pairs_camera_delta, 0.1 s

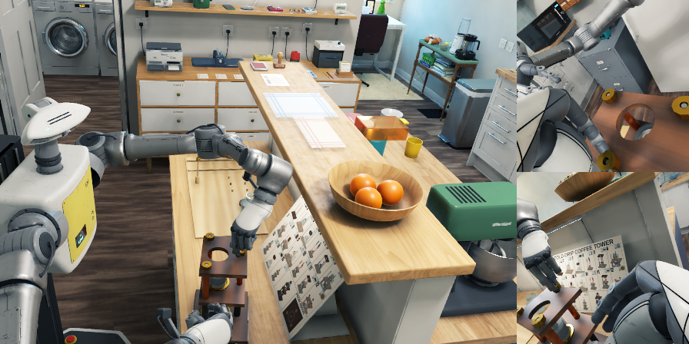R -122 317 1021, -31 -1 95, 95 -9 31, 19, tips 16 33 134, 25 69 135, 6 68 135, -11 69 131. L -44 211 1241, -8 86 50, 56 -38 74, 10, tips 16 -33 134, 17 -68 135, 8 -49 68, -11 -47 60. Base. Camera 1888, 8 -86 -50

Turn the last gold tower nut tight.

R: position x=+0 y=+0 z=+0 grip=+1 thumb thumb_x=+0 thumb_y=+0 thumb_z=+0 index index_x=+0 index_y=+0 index_z=+0 middle middle_x=+0 middle_y=+0 middle_z=+0 ring ring_x=+0 ring_y=+0 ring_z=+0 | L: position x=-1 y=-1 z=+0 rotation rx=+0.4 ry=-0.2 rz=+0.2 grip=-10 thumb thumb_x=+0 thumb_y=-8 thumb_z=-2 index index_x=+1 index_y=+8 index_z=-2 middle middle_x=+0 middle_y=+0 middle_z=+0 ring ring_x=+0 ring_y=+0 ring_z=+0 | base forward=+0 left=+0 turn_left=+0.0
